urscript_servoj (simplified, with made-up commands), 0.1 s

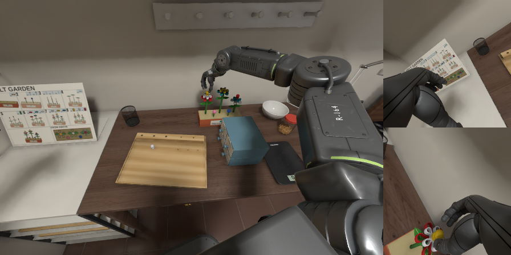R joints 106 44 -115 63 101 -46 9, 687 -325 228, 0 0 -100, 99 16 0, 30, tips 12 18 105, 20 61 105, 5 61 105, -8 34 56, -18 33 50. L joints 157 77 -134 119 88 -74 40, 459 336 353, 0 0 -100, -100 0 0, 81, tips 13 10 103, 18 -89 104, 3 -90 105, -11 -90 102, -24 -88 86. Torso joints 671. Base. Head -21 46. Camera 129 -29 592, 65 -25 -72, -35 -93 0
right: servoj([1.8440, 0.7690, -2.0059, 1.1029, 1.7644, -0.8050, 0.1515])
right: rq_move(160)
right: set_thumb([0.012, 0.018, 0.105])
right: set_index([0.020, 0.061, 0.105])
right: set_middle([0.005, 0.061, 0.105])
right: set_ring([-0.008, 0.034, 0.056])
right: set_little([-0.018, 0.033, 0.050])
left: servoj([2.7324, 1.3475, -2.3309, 2.0790, 1.5429, -1.2948, 0.6940])
left: rq_move(0)
left: set_thumb([0.013, 0.010, 0.103])
left: set_index([0.018, -0.089, 0.104])
left: set_middle([0.003, -0.090, 0.105])
left: set_ring([-0.011, -0.090, 0.102])
left: set_little([-0.024, -0.088, 0.086])
set_torso([0.671])
set_base([0.000, 0.000, 0.0000])
set_head([-0.3629, 0.7997])

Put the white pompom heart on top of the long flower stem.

right: servoj([1.8658, 0.7671, -2.0104, 1.1935, 1.7840, -0.7953, 0.1164])
left: servoj([2.7319, 1.3462, -2.3307, 2.0777, 1.5438, -1.2942, 0.6938])
set_base([0.000, 0.000, 0.0005])
